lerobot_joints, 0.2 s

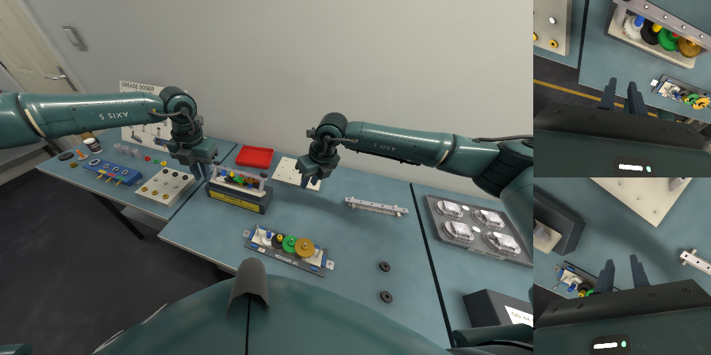R joints 82 42 -88 100 -102 80 -141, 496 -169 131, 15 5 -99, 34 -94 0, 28. L joints 102 34 -106 92 -81 81 -142, 497 154 182, 0 0 -100, -30 -95 0, 21. Torso joints 431. Base. Camera 111 -6 542, 71 -5 -70, -7 -100 0
{"right_j1.pos": 81.9, "right_j2.pos": 42.4, "right_j3.pos": -88.4, "right_j4.pos": 100.3, "right_j5.pos": -102.1, "right_j6.pos": 80.4, "right_j7.pos": -141.4, "right_grip.pos": 26, "left_j1.pos": 101.7, "left_j2.pos": 34.1, "left_j3.pos": -105.6, "left_j4.pos": 91.9, "left_j5.pos": -80.6, "left_j6.pos": 80.9, "left_j7.pos": -142.0, "left_grip.pos": 19, "t1.pos": 431.0, "forward.pos": 0.0, "left.pos": 0.0, "turn_left.pos": 0.0}

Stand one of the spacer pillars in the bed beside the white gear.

{"right_j1.pos": 82.7, "right_j2.pos": 38.7, "right_j3.pos": -87.3, "right_j4.pos": 88.3, "right_j5.pos": -101.7, "right_j6.pos": 79.4, "right_j7.pos": -145.6, "right_grip.pos": 26, "left_j1.pos": 101.7, "left_j2.pos": 34.1, "left_j3.pos": -105.6, "left_j4.pos": 91.8, "left_j5.pos": -80.5, "left_j6.pos": 80.9, "left_j7.pos": -142.0, "left_grip.pos": 19, "t1.pos": 431.0, "forward.pos": 0.0, "left.pos": 0.2, "turn_left.pos": 0.0}
